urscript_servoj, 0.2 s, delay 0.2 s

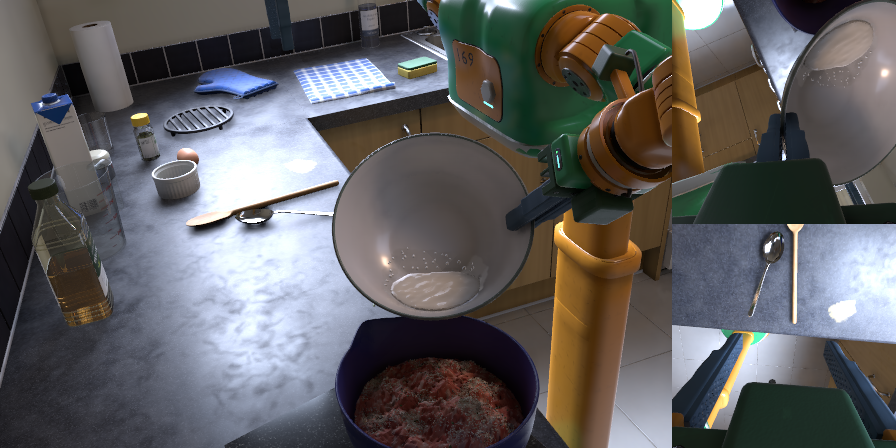R joints 153 43 -133 78 -51 106 -157, 344 -261 306, 0 0 -100, 0 -100 0, 80. L joints -33 68 70 101 126 -116 92, 233 294 216, 13 -68 -72, 95 -12 28, 3. Torso joints 863. Camera 529 766 542, -19 -85 -50, -95 29 -12
servoj([2.6738, 0.7589, -2.3177, 1.3598, -0.8921, 1.8503, -2.7383]) # right
rq_move(0) # right
servoj([-0.5765, 1.1955, 1.2213, 1.7578, 2.2029, -2.0203, 1.6130]) # left
rq_move(244) # left
set_torso([0.863])

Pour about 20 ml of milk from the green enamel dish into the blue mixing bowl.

servoj([2.6752, 0.7610, -2.3182, 1.3642, -0.8932, 1.8489, -2.7367]) # right
servoj([-0.5915, 1.1833, 1.2385, 1.7412, 2.2111, -2.0248, 1.6073]) # left
rq_move(255) # left
